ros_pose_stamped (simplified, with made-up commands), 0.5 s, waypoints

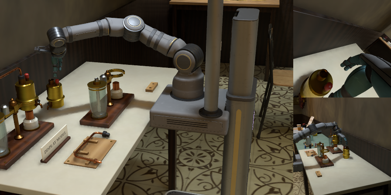R 627 80 166, 13 4 -99, 34 -94 1, 78, tips 12 -6 104, 20 84 106, 6 84 106. Base. Camera -231 1491 733, 28 -87 -40, -96 -29 -3
pose: {position: {x: 0.6265, y: 0.0803, z: 0.1658}, orientation: {x: -0.983, y: -0.170, z: -0.069, w: 0.006}}
gripper: {position: 0.0775}
thumb: {thumb_x: 0.0124, thumb_y: -0.0063, thumb_z: 0.1045}
index: {index_x: 0.0200, index_y: 0.0835, index_z: 0.1055}
middle: {middle_x: 0.0055, middle_y: 0.0840, middle_z: 0.1056}
base: {forward: 0.0000, left: 0.0000, turn_left: 0.000}

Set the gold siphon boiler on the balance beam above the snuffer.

pose: {position: {x: 0.6089, y: 0.0660, z: 0.1518}, orientation: {x: -0.950, y: -0.162, z: -0.263, w: 0.043}}
gripper: {position: 0.0806}
thumb: {thumb_x: 0.0126, thumb_y: -0.0104, thumb_z: 0.1038}
index: {index_x: 0.0200, index_y: 0.0893, index_z: 0.1040}
middle: {middle_x: 0.0055, middle_y: 0.0899, middle_z: 0.1054}
base: {forward: -0.0001, left: -0.0001, turn_left: 0.000}
